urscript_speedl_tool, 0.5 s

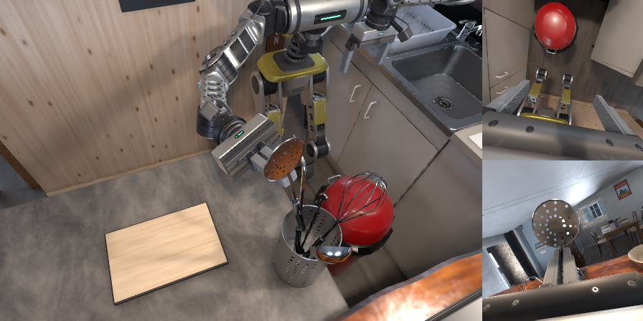R 78 391 275, 58 -23 -78, -74 24 -62, 5. L 365 543 782, 0 100 0, -93 0 -36, 110. Camera 759, 2 79 61, 100 -3 0

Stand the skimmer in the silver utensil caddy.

speedl(in_tool([-0.194, 0.011, -0.046, 0.06, -0.07, -0.21]), a=5) # right
rq_move(255) # right
speedl(in_tool([0.000, 0.000, 0.000, 0.00, 0.00, 0.00]), a=5) # left
rq_move(0) # left
